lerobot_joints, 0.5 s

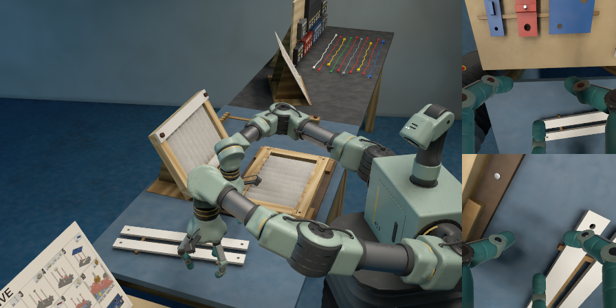R joints 100 57 -98 106 -120 109 129, 470 -323 896, -2 -1 -100, 44 90 -2, 65, tips 0 -41 146, 35 20 147, -35 20 146. L joints 108 8 -92 59 -118 123 7, 586 42 1031, 0 0 -100, 100 -4 0, 68, tips 0 42 147, 37 -21 146, -36 -21 146. Torso joints 279. Base. Camera 681 992 1886, -14 -86 -50, -99 16 0
{"right_j1.pos": 100.0, "right_j2.pos": 56.9, "right_j3.pos": -98.2, "right_j4.pos": 105.7, "right_j5.pos": -119.8, "right_j6.pos": 109.2, "right_j7.pos": 129.4, "right_grip.pos": 46, "right_thumb_x.pos": 0.0, "right_thumb_y.pos": -40.8, "right_thumb_z.pos": 146.5, "right_index_x.pos": 35.4, "right_index_y.pos": 20.2, "right_index_z.pos": 146.6, "right_middle_x.pos": -35.0, "right_middle_y.pos": 20.3, "right_middle_z.pos": 146.3, "left_j1.pos": 108.1, "left_j2.pos": 8.4, "left_j3.pos": -92.0, "left_j4.pos": 59.2, "left_j5.pos": -117.9, "left_j6.pos": 123.2, "left_j7.pos": 6.8, "left_grip.pos": 48, "left_thumb_x.pos": 0.0, "left_thumb_y.pos": 42.0, "left_thumb_z.pos": 146.7, "left_index_x.pos": 36.8, "left_index_y.pos": -21.3, "left_index_z.pos": 146.3, "left_middle_x.pos": -36.2, "left_middle_y.pos": -21.0, "left_middle_z.pos": 146.1, "t1.pos": 278.8, "forward.pos": 0.0, "left.pos": 0.0, "turn_left.pos": 0.0}

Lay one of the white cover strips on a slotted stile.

{"right_j1.pos": 96.3, "right_j2.pos": 35.0, "right_j3.pos": -97.8, "right_j4.pos": 73.5, "right_j5.pos": -117.8, "right_j6.pos": 105.8, "right_j7.pos": 116.3, "right_grip.pos": 46, "right_thumb_x.pos": 0.0, "right_thumb_y.pos": -40.8, "right_thumb_z.pos": 146.7, "right_index_x.pos": 35.6, "right_index_y.pos": 20.2, "right_index_z.pos": 146.5, "right_middle_x.pos": -35.4, "right_middle_y.pos": 20.5, "right_middle_z.pos": 146.3, "left_j1.pos": 108.1, "left_j2.pos": 8.4, "left_j3.pos": -92.0, "left_j4.pos": 59.3, "left_j5.pos": -117.9, "left_j6.pos": 123.2, "left_j7.pos": 6.9, "left_grip.pos": 48, "left_thumb_x.pos": 0.0, "left_thumb_y.pos": 41.5, "left_thumb_z.pos": 146.6, "left_index_x.pos": 37.2, "left_index_y.pos": -21.2, "left_index_z.pos": 146.4, "left_middle_x.pos": -36.0, "left_middle_y.pos": -21.0, "left_middle_z.pos": 146.2, "t1.pos": 278.8, "forward.pos": 0.1, "left.pos": 0.1, "turn_left.pos": 0.0}
